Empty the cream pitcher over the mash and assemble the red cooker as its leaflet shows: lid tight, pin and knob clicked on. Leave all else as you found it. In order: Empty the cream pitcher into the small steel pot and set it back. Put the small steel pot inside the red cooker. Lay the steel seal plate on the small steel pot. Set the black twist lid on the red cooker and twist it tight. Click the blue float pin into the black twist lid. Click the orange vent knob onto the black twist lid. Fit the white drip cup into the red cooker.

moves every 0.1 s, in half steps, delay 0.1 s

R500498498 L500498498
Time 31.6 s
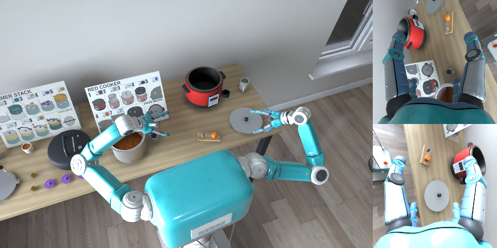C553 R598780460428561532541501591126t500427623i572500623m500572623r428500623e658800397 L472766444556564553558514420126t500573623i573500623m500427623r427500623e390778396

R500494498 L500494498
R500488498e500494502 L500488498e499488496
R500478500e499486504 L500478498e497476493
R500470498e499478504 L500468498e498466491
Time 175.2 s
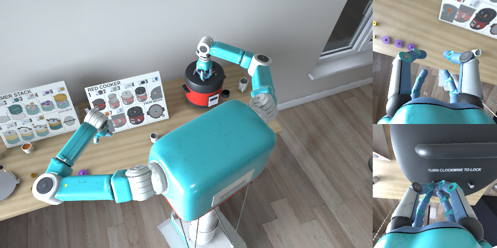C553 R531776536500600499594500466006t500493622i507500622m500513623r488500623e593727501 L406759426475591534519470593048t500531623i530500623m500469623r469500623e390725342

Rt500510494i486500491m500484491r516500491
Rt500499500i501500500m500500501r500500501
Rt500498500i501500500m500501500r499500500
Rt500498500i502500500m500502500r497500500
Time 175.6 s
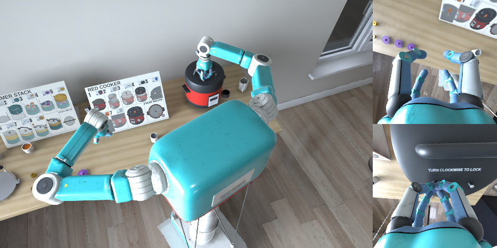C553 R531776536500600499594500466011t500490623i510500623m500515624r486500624e593727501 L406759426475591534519470593048t500531623i530500623m500469623r469500623e390725342

Rt500497499i503500499m500503499r497500499
Rt500494500i506500500m500504499r495500499
hold
Rt500496501i505500501m500501500r499500500
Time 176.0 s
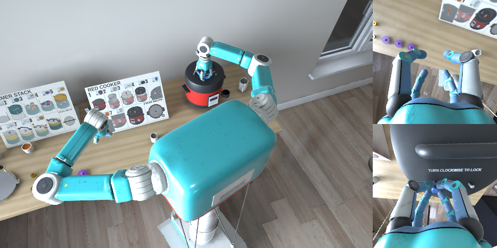C553 R531776536500600499594500466019t500485623i514500622m500518623r482500623e593727501 L406759426476591534519470593048t500531623i530500623m500469623r469500623e390725342

Rm500499500
hold
Rt500499500r501500500
hold
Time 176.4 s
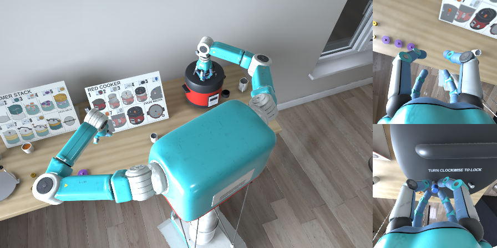C553 R531776536500600499594500466020t500483623i517500623m500517623r482500623e593727501 L406759426476591534519470593048t500531623i530500623m500469623r469500623e390725342

hold
R502492500
R502484500
R502468500
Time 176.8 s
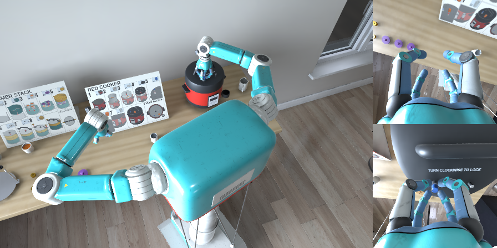C553 R531775536500600499594500466021t500483623i517500623m500517623r482500623e593727501 L406759426476591534519470593048t500531623i530500623m500469623r469500623e390725342

R503452497502500500500t500498500i502500500m500502500r498500500
R508454473511504507500t500489500i511500500m500511500r490500500
R518472440523510515500t500489500i511500500m500511500r489500500
R528508414532514522500
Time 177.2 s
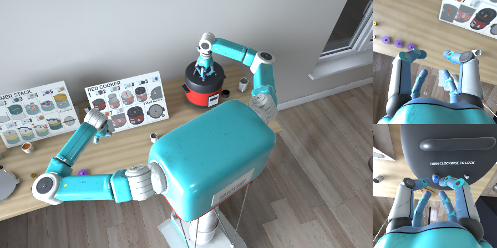C553 R532767531495600508593508463036t500474623i524500623m500524623r476500623e601724500 L406759426476591534519470594048t500531623i530500623m500469623r469500623e390725342

R531542400535516524500
R527566399528514523500
R523578407516512518500
R521584415506514510500
